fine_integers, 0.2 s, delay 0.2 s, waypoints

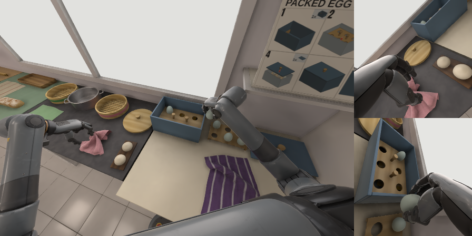R 548 -297 976, 9 -24 -97, 92 40 -1, 41, tips 17 16 124, 26 74 125, 6 74 124, -13 42 57. L 538 368 956, 0 0 -100, -76 64 0, 44, tips 16 -16 124, 26 -77 125, 6 -77 124, -13 -40 67. Base. Camera 127 -16 1456, 66 -14 -74, -20 -98 0
54794,-29709,97604,16061,24450,-2214,4131,1699,1639,12360,2602,7429,12475,560,7410,12448,-1349,4219,5692,53780,36828,95640,13227,-28429,20,4380,1647,-1643,12351,2625,-7668,12468,560,-7677,12449,-1311,-4029,6655,0,0,0

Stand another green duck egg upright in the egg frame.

63097,-26085,97402,15419,24836,-2165,2695,1801,2950,12174,2508,6685,12360,560,6787,12334,-1326,4142,5734,53839,36825,95640,13220,-28418,113,4351,1631,-1642,12371,2597,-7674,12465,560,-7724,12521,-1333,-4027,6665,-1,0,9
